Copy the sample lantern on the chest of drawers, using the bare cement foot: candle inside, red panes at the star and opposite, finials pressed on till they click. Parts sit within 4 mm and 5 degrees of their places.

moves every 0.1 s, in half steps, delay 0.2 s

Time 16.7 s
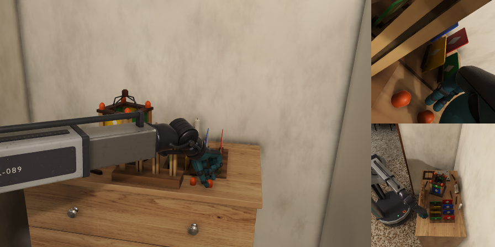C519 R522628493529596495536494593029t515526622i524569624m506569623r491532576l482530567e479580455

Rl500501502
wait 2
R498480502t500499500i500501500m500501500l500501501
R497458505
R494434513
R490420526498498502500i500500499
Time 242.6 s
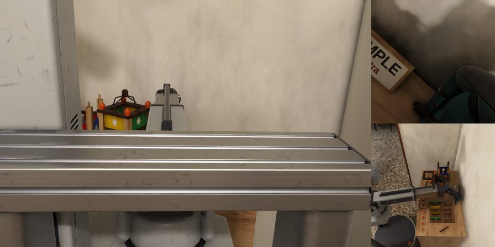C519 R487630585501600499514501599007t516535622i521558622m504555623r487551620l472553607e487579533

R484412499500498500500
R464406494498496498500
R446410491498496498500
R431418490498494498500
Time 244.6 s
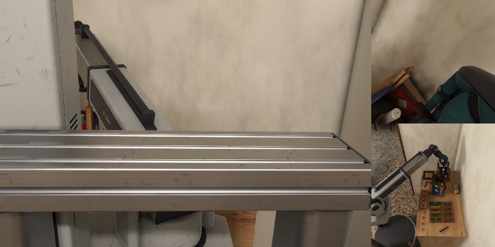C519 R408574562508600499490502599007t516534622i521558622m504554623r487551620l472553607e424531516

R473534482
R493526495
R500510500
hold
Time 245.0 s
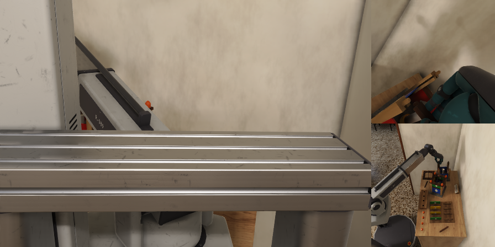C519 R398580555508600499487503599007t516534622i521558622m504554623r487551620l472553607e414535509

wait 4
R503498504
hold
hold
hold
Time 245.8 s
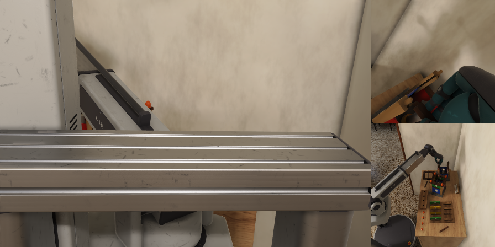C519 R397580555508600498487503599007t516534622i521558622m504554623r487551620l472553607e414536509

R504502501
R504506501502500500500
R504508501504500499500
R502508500
R502510500502500500500
R504510499502500500500
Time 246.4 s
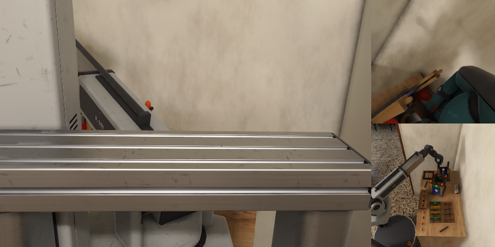C519 R398581555508600500487501599007t516534622i521558622m504554623r487551620l472553607e415537508

R504510499504500499500
R504510501
R502510502502500500500
R502510502
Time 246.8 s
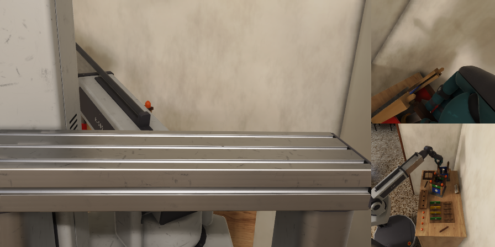C519 R398583555509600502487499599007t516534622i521558622m504554623r487551620l472553607e415540507

R503508504
R503506508
R500504510
R495502507500498500500t498515494m501493496r501497499
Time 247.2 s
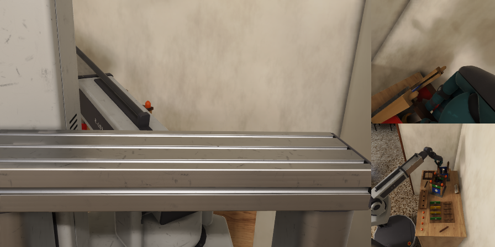C519 R398585555509600503487498599007t516534622i521558622m504554623r487551620l472553607e415542506

R492500501500496502500
R496502499501496504500
R500504500501498506500
R504506499501504508500
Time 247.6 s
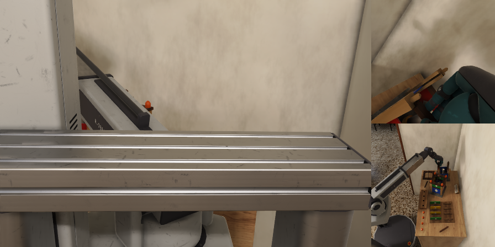C519 R397586556509600503485498599007t515534622i521558622m505554623r488551620l472553607e414542507

R506504497501510506500
R508504499501508506500
R508504501499500506500
R509502503499496504500
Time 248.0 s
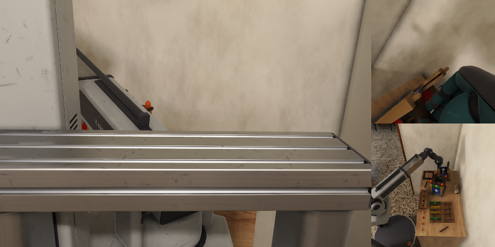C519 R397587556504600504488497599007t515534622i521558622m505554623r488551620l472553607e415544506

R507500503500496502500
hold
hold
R500514502
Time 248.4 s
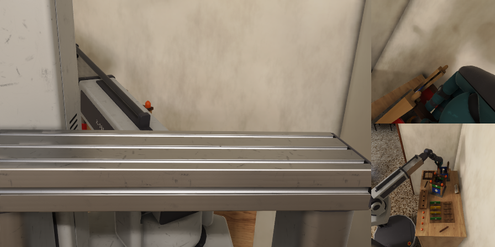C519 R398588556501600504487496599007t515534622i521558622m505554623r488551620l472553607e418544506

R500530502500502500500
R500544502
R502550502500502498500
R502548502
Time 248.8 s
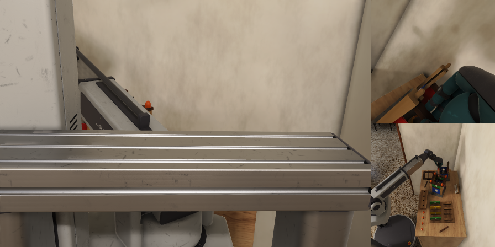C519 R398591556501600504488496599007t515534622i521558622m505554623r488551620l472553607e418547506

R502538502
R502522500
Rt499516494m500494497
R502500502
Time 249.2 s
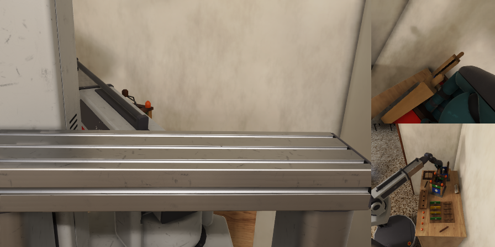C519 R398601556502600504488496599007t515534622i521558622m505554623r488551620l472553607e417555506

hold
Rt499512496i500494498m500496498r500498499
R500502502t500504499i500498500m500499500r500499500
R500504502t500499500i500501500m500501500r500501500
Rl500501500
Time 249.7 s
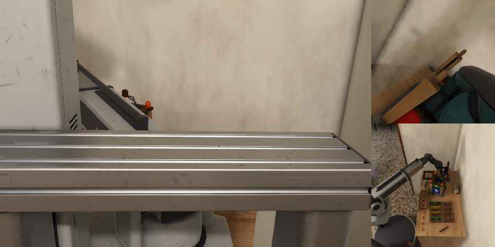C519 R398602556502600504488496599008t515534622i521558622m504554623r488551620l472553607e417556506

Rt500499500i500501500m500501500r500501500l500502500
Ri500502500m500501500r500501500
Rt500497500i500506501m500503500r500503500l500504501
Rt500494499i500508500m500508499r501505499l499507501
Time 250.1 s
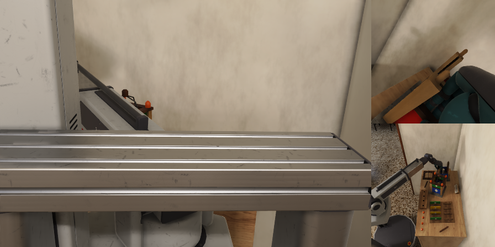C519 R397602556502600504488496599011t515532622i521560622m504556623r488552620l472554607e417556506

Rt500495500i500507500m500511500r500509500l500509501
Ri500505500r500511500l501510500
Ri500502499r500508500l501508500
R502496502t500502500i500499499m500501500r500506500
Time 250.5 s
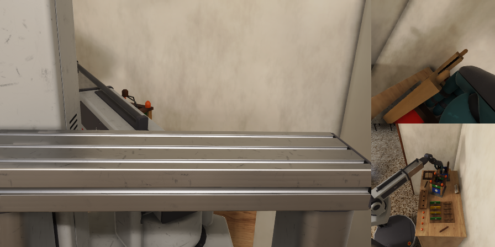C519 R397602556502600504488496599025t515527622i521568623m504565623r488559619l472563608e417557506

R502482502t500498500i500502500m500503500r500507500l500506500
R502464502t500495500i500505500m500505500r500508500l500507500
R502452500i500504500m500505500
R502446500t500497500
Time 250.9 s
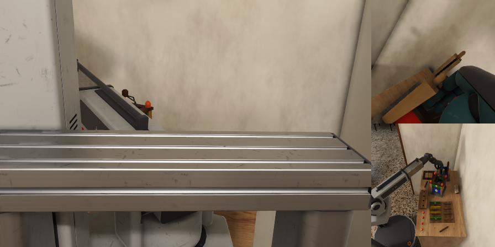C519 R397600556502600504488496599028t515526622i521570623m504569623r488569620l472571608e417555506

R502444502
R502444502
R502444502
R504450497500502500500
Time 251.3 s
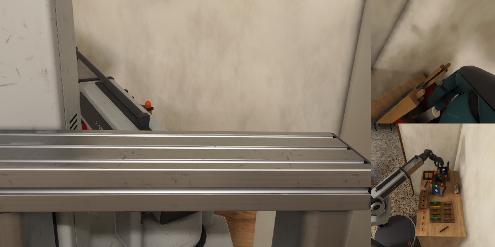C519 R397588556502600504488496599036t515522622i521573623m504573623r488573619l472575608e417546506

R505464481500506500500
R507484458500512500500
R511516433500520500500
R517548420498526500500
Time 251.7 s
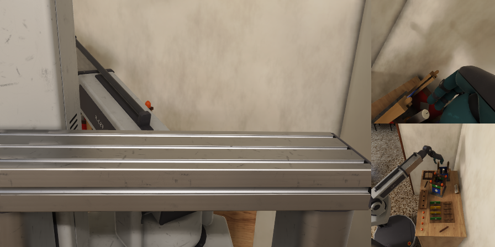C519 R398579553502600504491496600036t515522622i521573623m504573623r488573619l472575608e417537504

R527568422498528500500
R537576431498528500500
R544580440496528503500
R549582445496528503500
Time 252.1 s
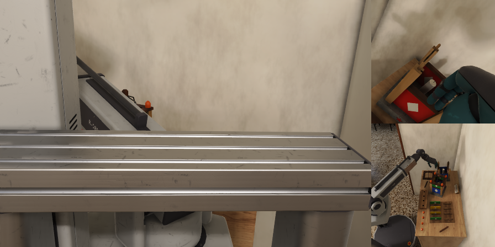C519 R402590537502600503510496599036t515522622i521573623m504573623r488573619l472575608e417545489

R552582448496528501500
R552582450496530501500
R549578453496528501500
R545574458496524501500
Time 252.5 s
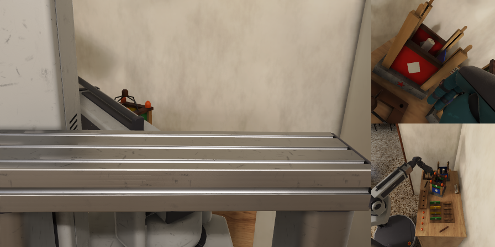C519 R412607524501600501531498595036t515522622i521573623m504573623r488573619l472575608e422559478

R530562473498516500500
R516548489
R506526499498502498500
hold
